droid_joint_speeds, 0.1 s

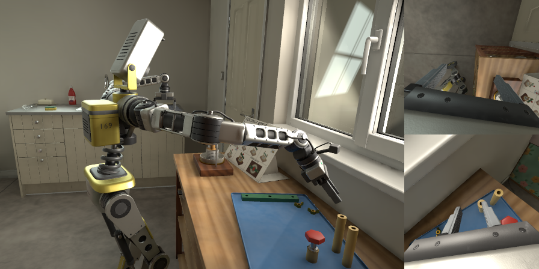R joints 105 84 -116 67 65 -51 -129, 440 -735 180, 36 -54 -76, -83 -56 1, 46. L joints 117 69 -104 93 100 -101 79, 430 399 282, 0 0 -100, 83 -56 0, 110. Torso joints 426. Base. Camera -328 -1094 546, 56 79 -24, 82 -57 3

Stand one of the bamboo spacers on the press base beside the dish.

[-0.31, -0.26, -0.04, -0.67, 0.43, 0.33, -0.23, 0.58, 0.00, 0.00, 0.00, 0.00, 0.00, 0.00, 0.00, 0.00, 0.000, 0.000, 0.000, 0.00]
